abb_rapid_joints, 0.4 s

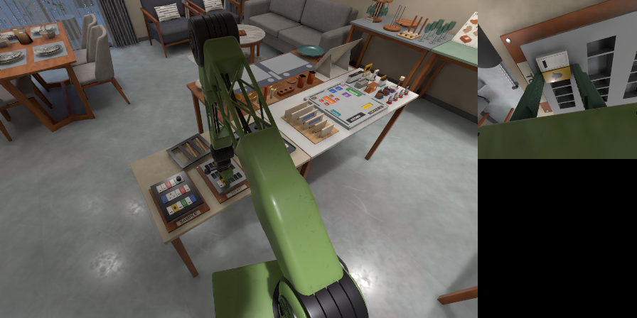R joints -12 61 124 0 -5 79, 680 133 41, 0 0 -100, 92 39 0, 53. Torso joints 868. Head -11 49. Camera 17 180 987, 65 -12 -75, -18 -98 0
MoveAbsJ [-12.1,60.8,123.8,0.3,-4.6,78.9], vmax, fine, tool0;
g_MoveTo 52.8;
Set_torso [868.5];
Set_head [-10.5,48.9];

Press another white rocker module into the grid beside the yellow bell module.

MoveAbsJ [-11.0,58.6,124.0,0.2,-2.6,77.9], vmax, fine, tool0;
g_MoveTo 58.5;
Set_head [-10.6,48.9];
